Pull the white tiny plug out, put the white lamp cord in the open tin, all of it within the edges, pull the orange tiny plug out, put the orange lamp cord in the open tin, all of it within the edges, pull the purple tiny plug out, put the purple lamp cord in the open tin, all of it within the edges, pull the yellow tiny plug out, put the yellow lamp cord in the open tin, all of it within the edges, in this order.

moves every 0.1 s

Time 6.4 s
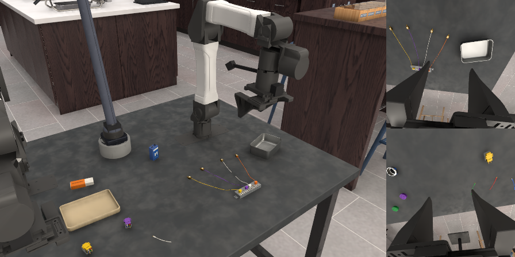C529 R426616346500600502585499552075 L542605457499600500585501553075

L500500500500500500460
L500504491501499501460
L500509477502499502460
L500516461502498502468
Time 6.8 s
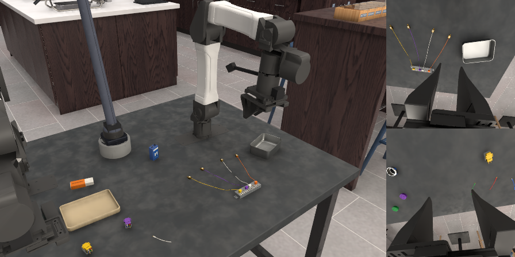C529 R426616346500600502585499552075 L542607454497600502585501553034

L500521447501497501500
L499525441500497500500
L499528439500497499500
L499532439499497499500
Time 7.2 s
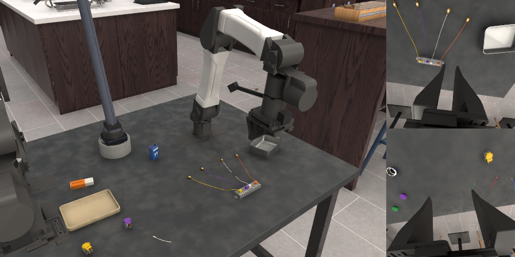C529 R426616346500600502585499552075 L542615435497600502583501556020

L498535440499497499500
L497537450500497499500
L497538463
L497531478500498498500
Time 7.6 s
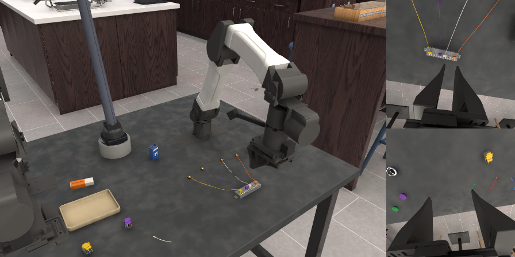C529 R426616346500600502585499552075 L541627420498600502581501559020

L499519486498499497500
L500509494497499497500
hold
hold
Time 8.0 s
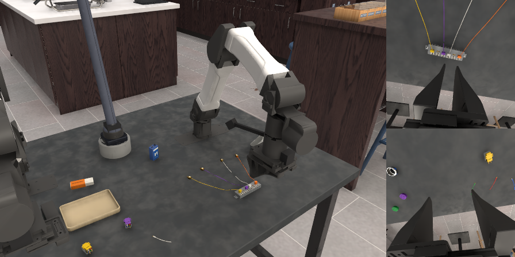C529 R426616346500600502585499552075 L541631417500600499581500559020

L499500500
hold
L498503501499500499500
L496508502498501498500
L495512503497501498500
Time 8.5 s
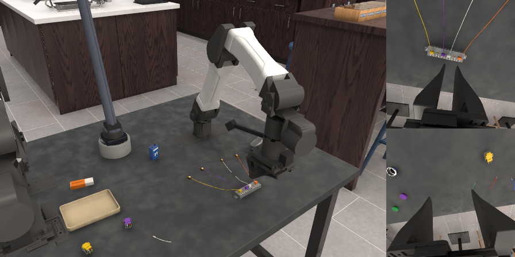C529 R426616346500600502585499552075 L540632418500600499581500559020

L495513502497501497500
L496511501496501497500
L497509500496502497500
L499505500
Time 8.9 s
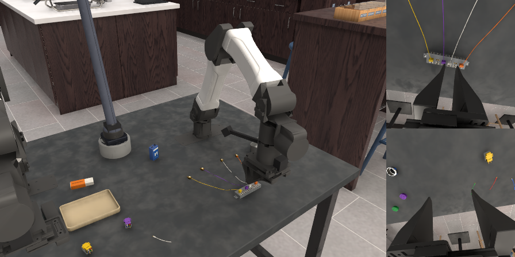C529 R426616346500600502585499552075 L538637418502600496582501558020

L500502500498502498500
hold
hold
L500498500499501499492
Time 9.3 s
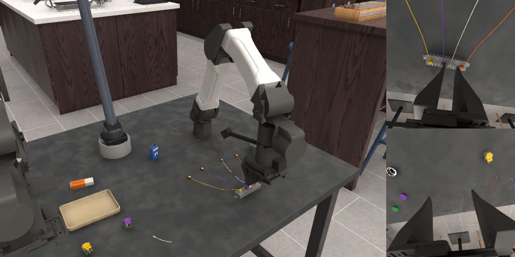C529 R426616346500600502585499552075 L538638418503600495582501557020

hold
hold
L500502501500501499500
L498508503503500501500
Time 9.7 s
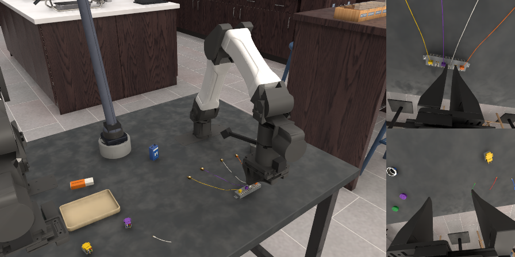C529 R426616346500600502585499552075 L538638418502600495582501557012

L498510504504500502500
L499511503
L499509502
hold
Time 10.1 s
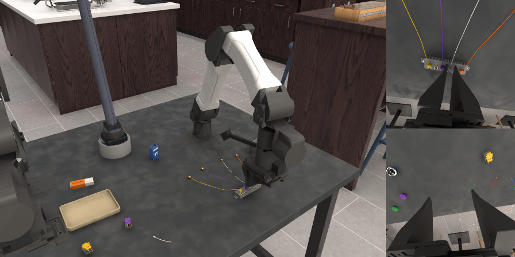C529 R426616346500600502585499552075 L538640419501600498582500557012

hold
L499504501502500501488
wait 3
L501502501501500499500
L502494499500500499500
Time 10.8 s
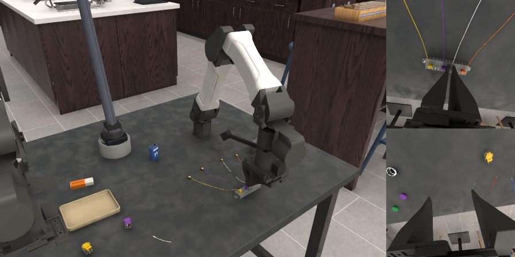C529 R426616346500600502585499552075 L538640419501600498582501557007

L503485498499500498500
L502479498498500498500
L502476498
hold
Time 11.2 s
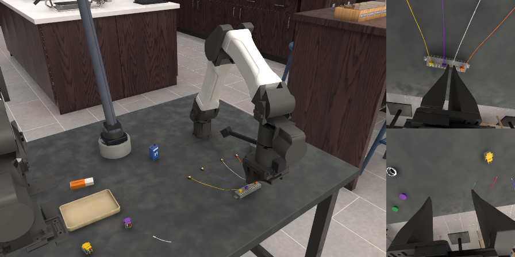C529 R426616346500600502585499552075 L538637419501600498582501557007

hold
L502491499
hold
hold
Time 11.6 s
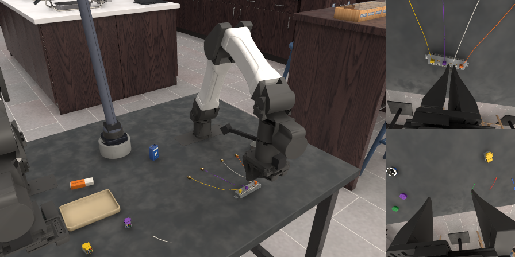C529 R426616346500600502585499552075 L538635419501600497582501557007

L498477502498505498500
L494462509498509498500
L489451521499514498500
L485451533500517499500
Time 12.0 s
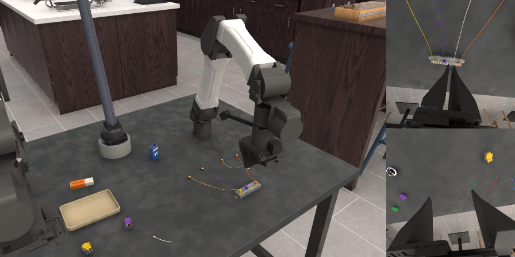C529 R426616346500600502585499552075 L535625424501600497587501548007

L482455541501519499500
L480461547500520499500
L478469552501520499500
L479474553501520498500
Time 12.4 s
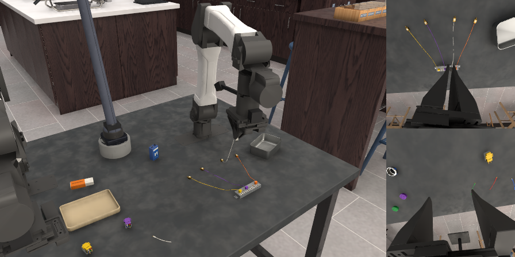C529 R426616346500600502585499552075 L528612438501600496596500528007

L481476548500520498500
L485474540497520497500
L495467528489519493500
L505460518482519489500
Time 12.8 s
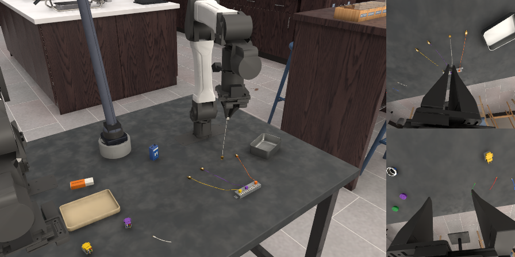C529 R426616346500600502585499552075 L525602450505599488600496506007

L515462512482519486500
L522468508486519485500
L531481506495518487500
L537492506502517489500
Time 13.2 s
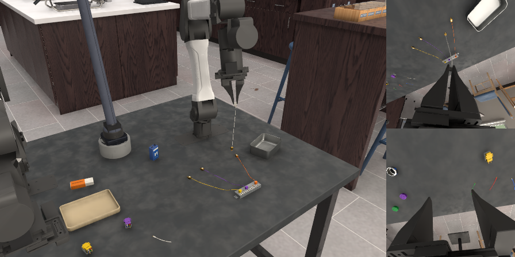C529 R426616346500600502585499552075 L532593453514595474597481485007

L540497506506517490500
L541495506507518491500
L541495506507518492500
L539496507506518493500
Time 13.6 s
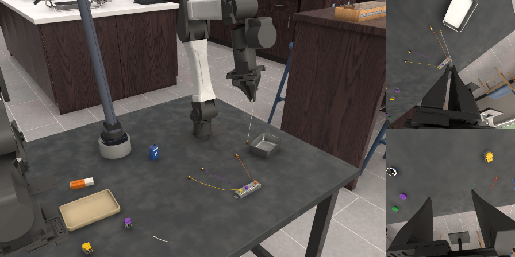C529 R426616346500600502585499552075 L545593456518596478590475464007

L536498508506516494500
L532498507505514495500
L526498504503511496500
L520498502502508497500
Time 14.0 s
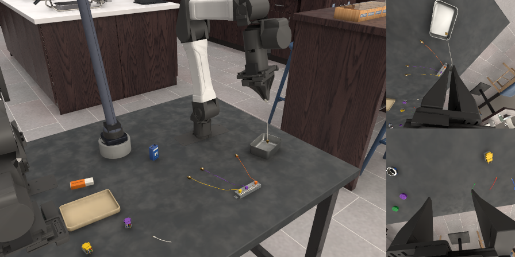C529 R426616346500600502585499552075 L555593459520596482581473448007

hold
L507498498
hold
hold
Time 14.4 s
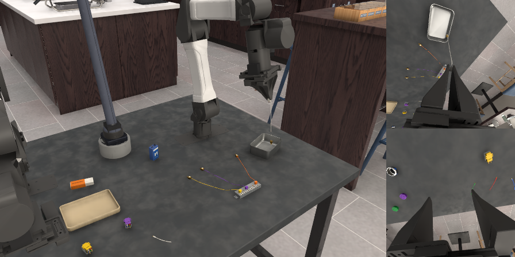C529 R426616346500600502585499552075 L556593459520596483580473446007

hold
hold
hold
hold
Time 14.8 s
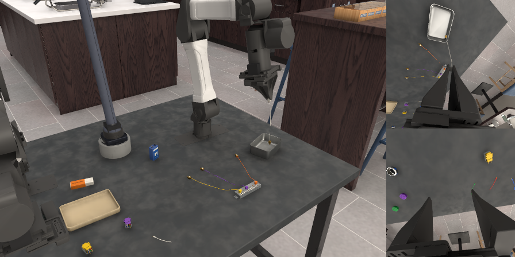C529 R426616346500600502585499552075 L556593459520596483580473446007

hold
hold
hold
hold
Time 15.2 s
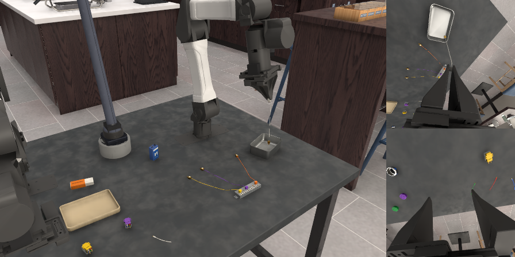C529 R426616346500600502585499552075 L556593459520596483580473446007

hold
hold
hold
hold
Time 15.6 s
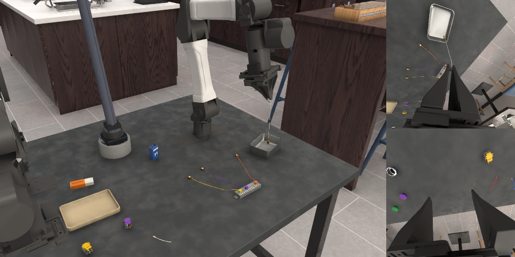C529 R426616346500600502585499552075 L556593459520596483580473446007

L499516499505500507500
L495533501511500514500
L497543504513500517500
L501542507511501514500
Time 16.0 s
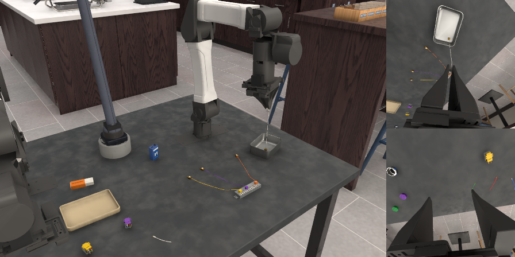C529 R426616346500600502585499552075 L556602460508599492582489444007

L509533514
L515528519502500503500
L517529523
L515534523
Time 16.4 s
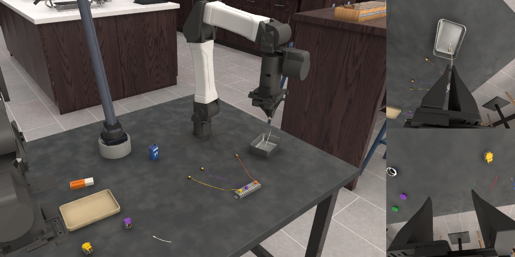C529 R426616346500600502585499552075 L561612466504600496583495444007

L507537519
L499537514499501500500
L490537507
L484537500
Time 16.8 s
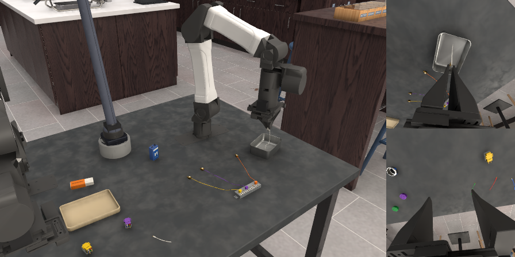C529 R426616346500600502585499552075 L561625470504600496582495443007

L480539495500500500500
L479541491501501501500
L482538491
L487533493501500501500
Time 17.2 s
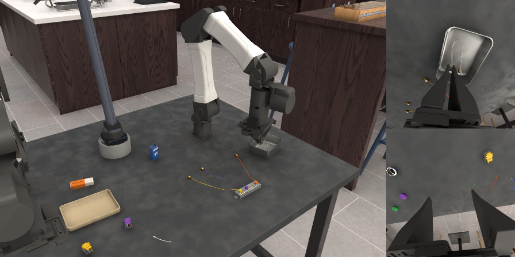C529 R426616346500600502585499552075 L554637467503600496582495443007

L491522496
L495513499
hold
hold
L497506501501500501510
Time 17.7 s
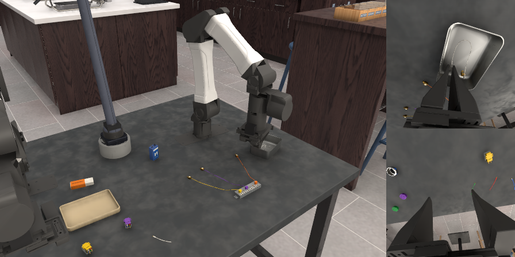C529 R426616346500600502585499552075 L553640467503600497582496443007

L497506501501500501507
hold
hold
L501495501500500500500
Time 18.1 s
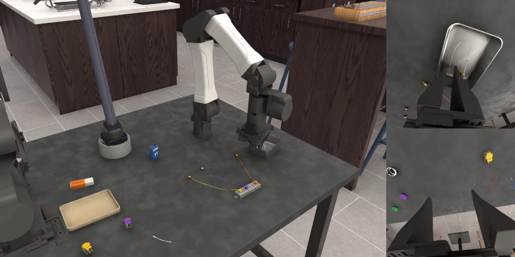C529 R426616346500600502585499552075 L553640467503600497582496443014

L507476501499499499500
L508463496499493499500
L506461485498482499500
L499469472499471500500
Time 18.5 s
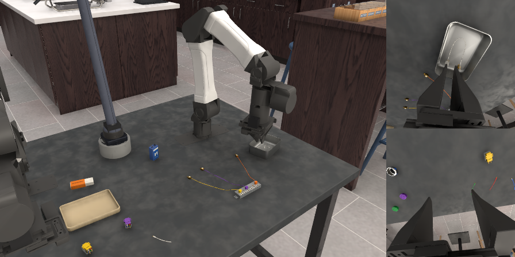C529 R426616345500600502585499552075 L555632466503600497586496449014

L491479460500465501500
L487488449500464502500
L486494442499464501500
L485500441498464500500
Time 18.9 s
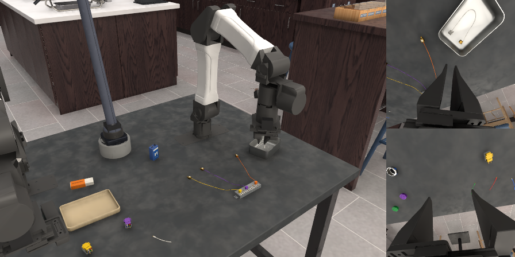C529 R426616345500600502585499552075 L551627450503600496599497488014

L483504441499463501500
L483508443499463501500
L485513443499464501500
L486519452500466501500
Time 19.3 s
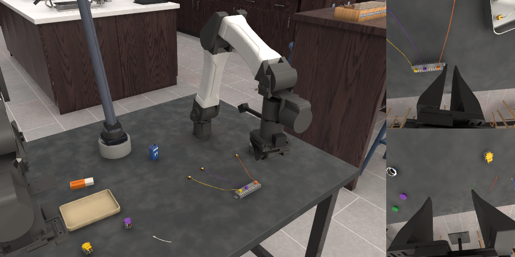C529 R426616346500600502585499552075 L546629431503600495595498532014

L488527467501471501500
L492528482502479501500
L496523490501488500500
L499516496
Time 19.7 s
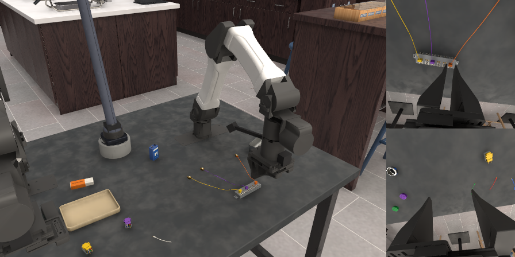C529 R426616345500600502585499552075 L542637422503600497583500556014

hold
hold
hold
hold
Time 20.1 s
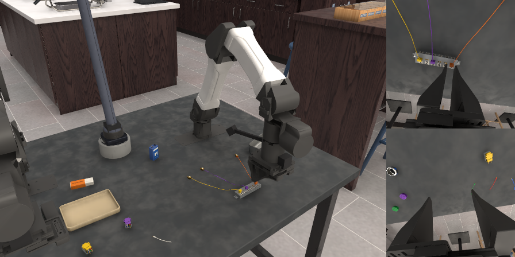C529 R426616346500600502585499552075 L543638422503600496582500557014

hold
hold
hold
hold
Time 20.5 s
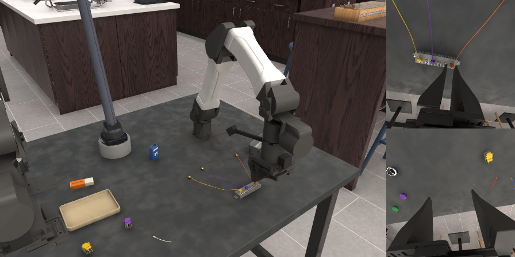C529 R426616346500600502585499552075 L543638422503600496582500557014

L499509503
L500511503
L500512503
L501511502502500499500
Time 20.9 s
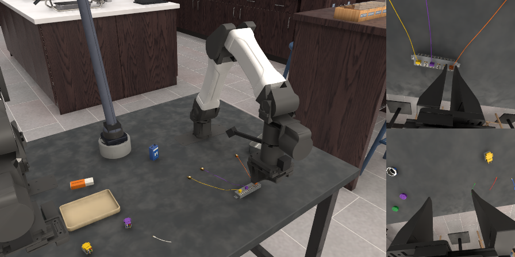C529 R426616346500600502585499552075 L543640422503600497582500557014

L501509501
hold
hold
L500505502501500500486
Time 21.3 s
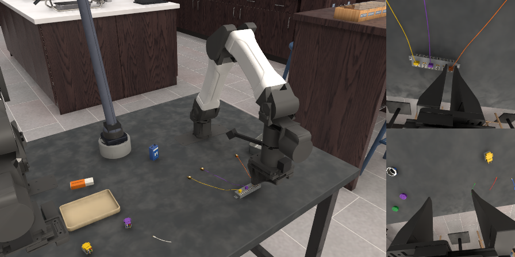C529 R426616346500600502585499552075 L543641422504600497582499557014

hold
hold
hold
L499503501
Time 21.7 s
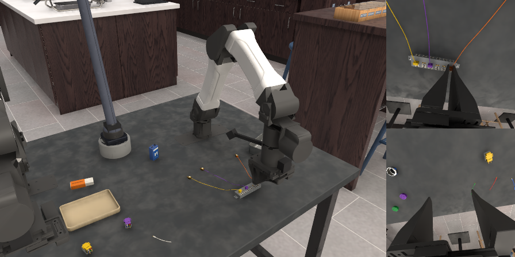C529 R426616346500600502585499552075 L543641422504600497582499557007

L500495499500500499500
L501486497498500498500
L501480497
L501476497
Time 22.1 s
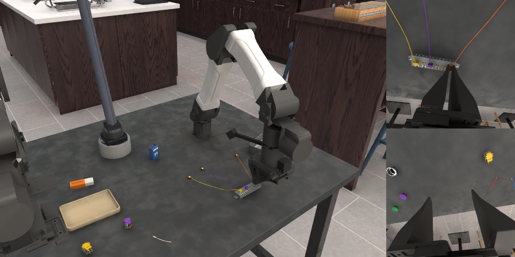C529 R426616346500600502585499552075 L543640422504600497582498557007

L501476497
hold
hold
hold
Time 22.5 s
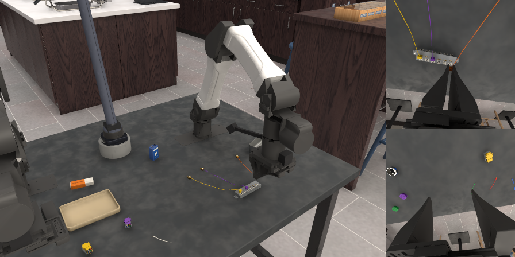C529 R426616346500600502585499552075 L543636422505600496582499557007

hold
L499478504499504499500
L498463511499509499500
L496452523499514499500
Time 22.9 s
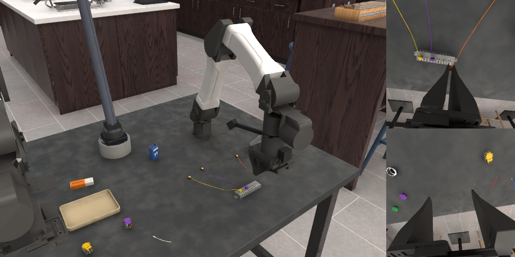C529 R426616346500600502585499552075 L543631424504600496584498554007

L494450535500517500500
L491454545500519500500
L490460551500519500500
L487468557501520500500
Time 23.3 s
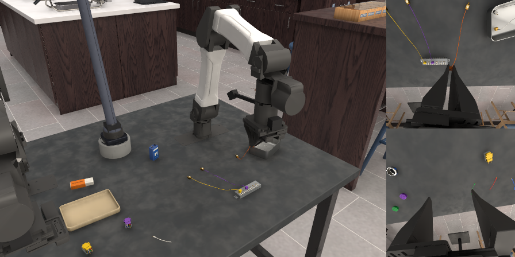C529 R426616346500600502585499552075 L541616436504600495593498536007

L485474558502520500500
L486476553501520499500
L490476544498520497500
L496467530492521491500
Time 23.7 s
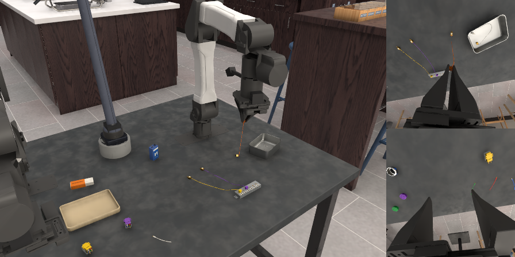C529 R426616346500600502585499552075 L537607453505600495599496513007

L502460518486521486500
L510460512486520483500
L518466509489518483500
L521481509498518488500
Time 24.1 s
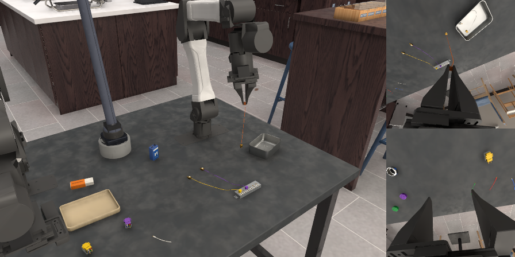C529 R426616345500600502585499552075 L539595458518596478598480491007

L522495510505518492500
L521500509507518494500
L520501508507518495500
L520502508507517496500
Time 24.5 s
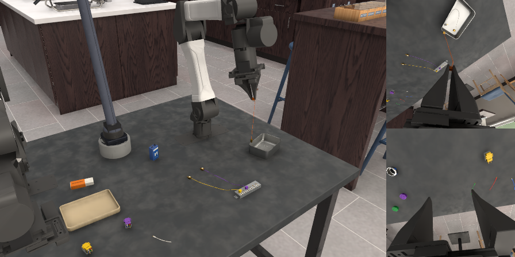C529 R426616346500600502585499552075 L546593461521595479591473470007

L520502508507514497500
L518500506505511497500
L515497504503508497500
L510497501
